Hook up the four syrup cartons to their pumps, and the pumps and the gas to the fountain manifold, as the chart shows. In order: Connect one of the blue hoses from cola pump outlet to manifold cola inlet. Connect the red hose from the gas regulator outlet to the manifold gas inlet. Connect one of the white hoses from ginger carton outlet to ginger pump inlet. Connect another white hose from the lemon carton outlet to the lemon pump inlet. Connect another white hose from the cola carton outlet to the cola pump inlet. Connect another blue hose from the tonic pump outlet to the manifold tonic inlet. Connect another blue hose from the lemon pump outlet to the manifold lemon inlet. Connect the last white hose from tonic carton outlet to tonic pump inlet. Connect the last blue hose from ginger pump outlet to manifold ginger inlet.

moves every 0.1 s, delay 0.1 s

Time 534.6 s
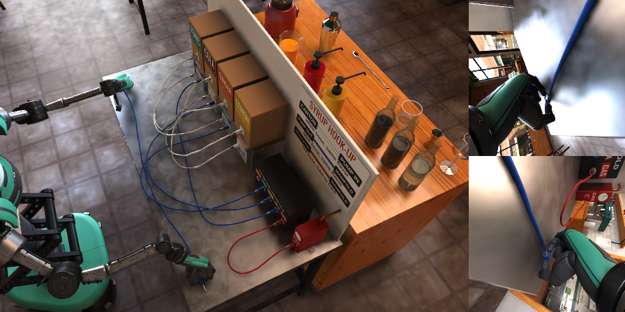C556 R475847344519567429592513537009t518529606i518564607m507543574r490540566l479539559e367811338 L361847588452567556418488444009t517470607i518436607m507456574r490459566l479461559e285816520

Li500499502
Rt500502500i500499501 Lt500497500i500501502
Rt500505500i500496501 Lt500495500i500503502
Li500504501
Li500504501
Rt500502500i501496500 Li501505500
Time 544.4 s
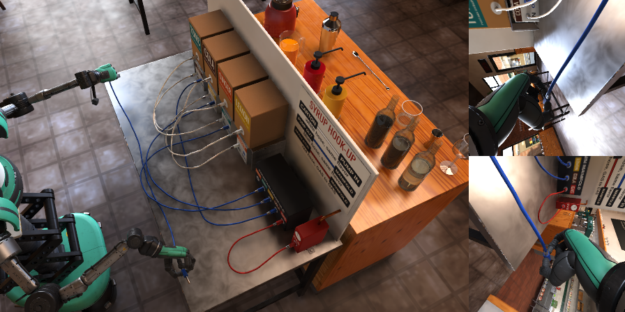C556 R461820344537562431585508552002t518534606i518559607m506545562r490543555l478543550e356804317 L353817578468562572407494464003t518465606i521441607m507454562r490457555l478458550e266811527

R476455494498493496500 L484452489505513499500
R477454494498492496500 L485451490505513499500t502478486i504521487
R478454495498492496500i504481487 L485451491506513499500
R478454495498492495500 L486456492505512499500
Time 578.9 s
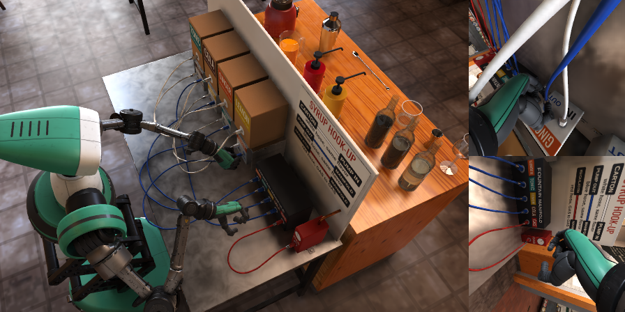C556 R510794375554568451567500574015t517526607i517568608m507544574r490540566l479539559e446810317 L506834474567547557464453581002t518467607i518443609m507456571r490460562l479461556e394812502

L504498502m500500497r500500497l500500498
hold
L504499502m500500497r500499497l500499498
hold
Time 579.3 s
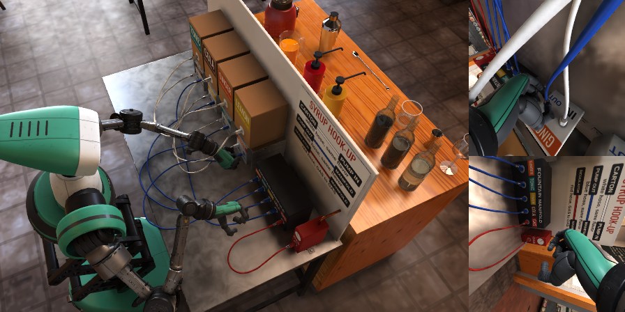C556 R509794375555568451567500574015t517526607i517568608m507544574r490540566l479539559e446810317 L506833474567547557464453581002t518467607i519443609m507456567r491460559l479461554e394812502

Lm500500497l500499498
Lm500500497r499499498
L506500503
L509500504
L511499506m500499499r500498499l500499499
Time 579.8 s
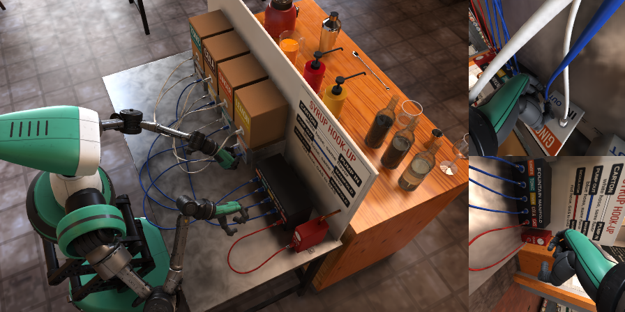C556 R509794375555568451567500574015t517526607i517568608m507544574r490540566l479539559e446810317 L507834474567547557464453581002t518467607i519443609m507456564r490459557l479459552e394812502

L513499507
L516500509
L516500510
L511500506
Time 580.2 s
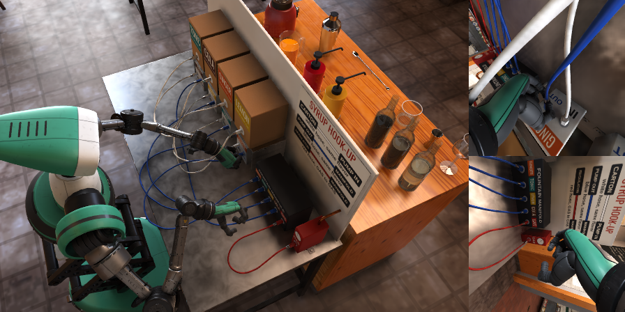C556 R509794375555568451567500574015t517526607i517568608m507544574r490540566l479539559e446810317 L509833475567547557464453581003t520467607i519443608m507455562r490457556l478458551e396811501

hold
L509500506
hold
hold
L505500504
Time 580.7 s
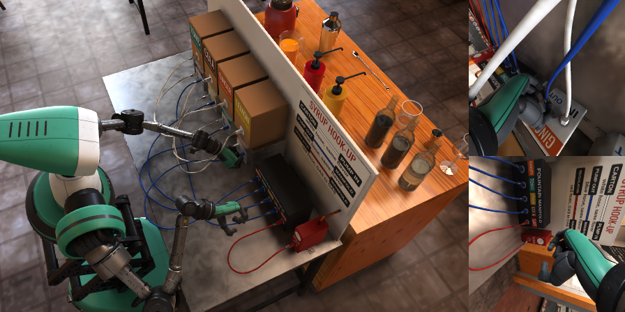C556 R509794375555568451567500574015t517526607i517568608m507544574r490540566l479539559e446810317 L510833475567547557464453581003t521467607i519443608m507455562r490457556l478458551e397811501

L501500502
L497500500
L494500499t500482490i503517489
Lt500493496i501506496
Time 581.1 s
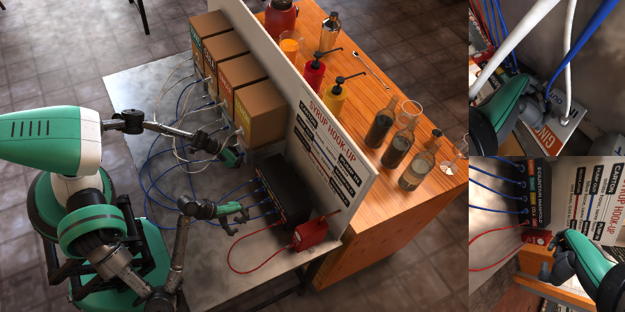C556 R510795375554568451567500574015t517526607i517568608m507544574r490540566l479539559e446810317 L510833475568546557464453581003t520467608i519443609m507455562r490457556l478458551e396811501

Lt501501499i500499499
Lt501502499i500499499
Lt501503500i500498499
L499499499t500504500i500496500m500500501
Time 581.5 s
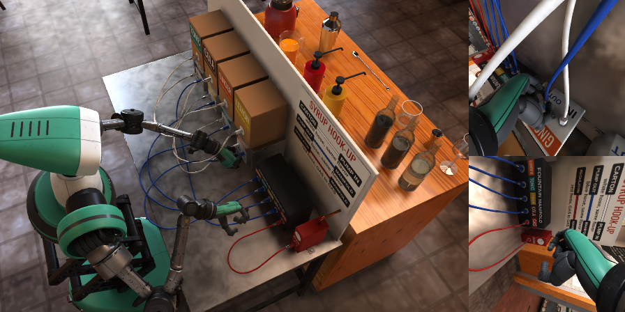C556 R510794375554568451567500574015t517526607i517568608m507544574r490540566l479539559e446810317 L509834475567547557464453581003t520467607i519443608m507455562r490457556l478458551e395811502

Lt499506501i499492500m500501503r500501502l500501501
Lt498507501i499491500m500501507r500504504l501502505
Lt498504500m500502507r500501505l500501504
Lt498501499m500500506r500501503l501502504
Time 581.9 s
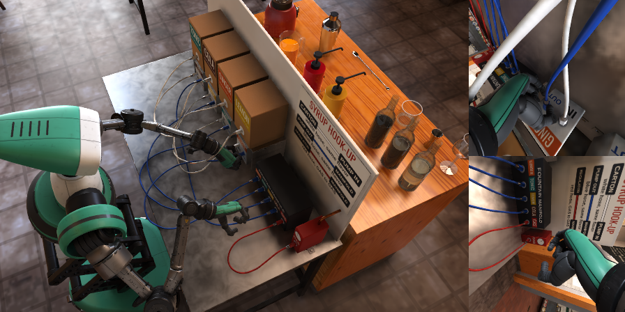C556 R510794375554568451567500574015t517526607i517568608m507544574r490540566l479539559e446810317 L508834475567547557464453581014t519475608i518434608m507456567r490459558l478460553e395811502

Lm500500505r500499505l500501504
Ll501501504
L501499500l500499503
Lr500500502l500500502
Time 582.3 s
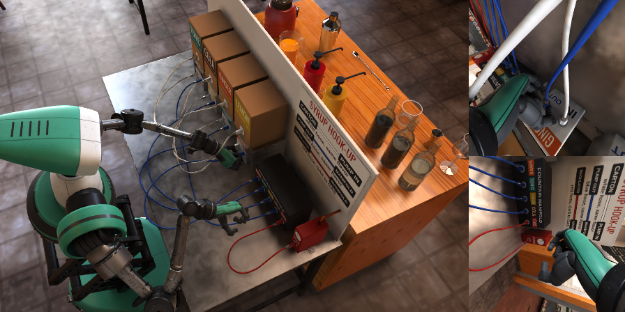C556 R510794375554568451567500574015t517526607i517568608m507544574r490540566l479539559e446810317 L508834475567547557464453581015t517474607i518432608m507457573r490459564l479461558e395811502

L500497500m499500501l500500501
L499495499
L498492499m500500501r500501501
L494488500
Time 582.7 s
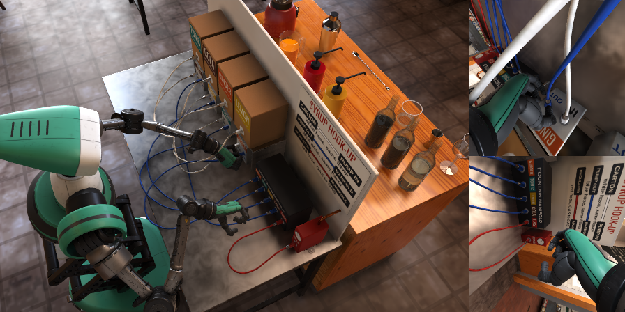C556 R510794375554568451567500574015t517526607i517568608m507544574r490540566l479539559e446810317 L508832474568546557464453581015t517474607i518432608m506457574r490459565l478461560e395811502

L489485502
L484487510
L479490517
L476492521
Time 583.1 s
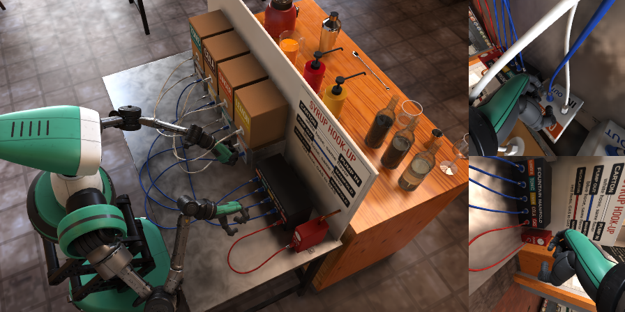C556 R510795375554568451567500574015t517526607i517568608m507544574r490540566l479539559e446810317 L503827478567547557464453581015t517474607i518432608m506457574r490460566l478461560e393810505

L475491522
L477486519
L480478515
L486467510
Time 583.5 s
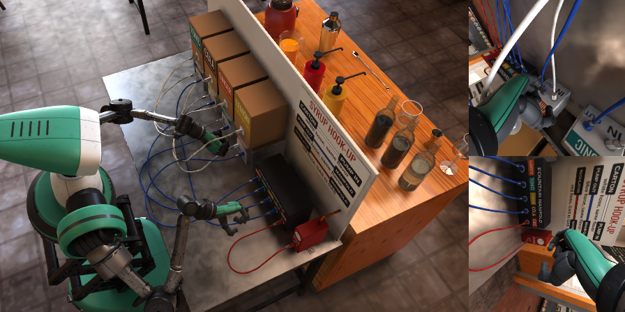C556 R510794375554568451567500574015t517526607i517568608m507544574r490540566l479539559e446810317 L493822486567547557464453581015t517474607i518432608m506457574r490460566l478461560e383808513

L491458505
L493457499497498499500
L491460496494496498500
L489465494491495496500
